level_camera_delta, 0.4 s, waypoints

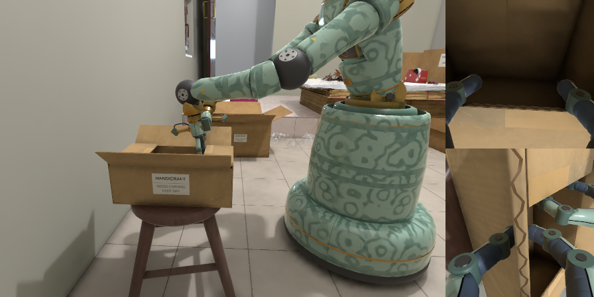R -52 210 735, -3 64 -77, -2 -77 -64, 2, tips 0 -4 97, 0 8 97. L -50 233 648, 20 98 -1, 3 0 100, 50, tips 0 31 96, 0 -30 97. Camera 613, 1 31 95, 100 -2 0

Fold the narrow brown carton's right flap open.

R500504501500500500498t500517488i500474483 L509495500500500500501t500500500i500500500
